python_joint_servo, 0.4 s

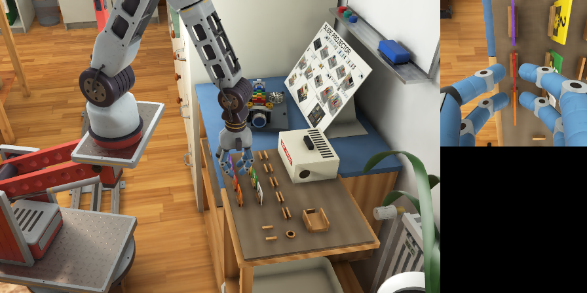R joints 14 25 129 1 26 -34, 687 -101 88, 1 0 -100, 94 34 1, 14, tips 19 -16 146, 18 14 146, -18 14 146, -18 -14 146. Torso joints 412. Base. Camera 821 -1081 924, -14 78 -61, 99 17 -1
arm.servo_j([0.247, 0.435, 2.249, 0.010, 0.452, -0.602])
arm.gripper.move(0.014)
arm.move_thumb(0.019, -0.016, 0.146)
arm.move_index(0.018, 0.014, 0.146)
arm.move_middle(-0.018, 0.014, 0.146)
arm.move_ring(-0.018, -0.014, 0.146)
torso.move(0.412)
base.move(0.000, 0.000, 0.000)

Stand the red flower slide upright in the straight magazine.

arm.servo_j([0.245, 0.495, 2.254, 0.011, 0.386, -0.601])
arm.gripper.move(0.015)
arm.move_thumb(0.019, -0.015, 0.146)
arm.move_index(0.018, 0.015, 0.146)
arm.move_middle(-0.018, 0.015, 0.147)
arm.move_ring(-0.018, -0.015, 0.146)
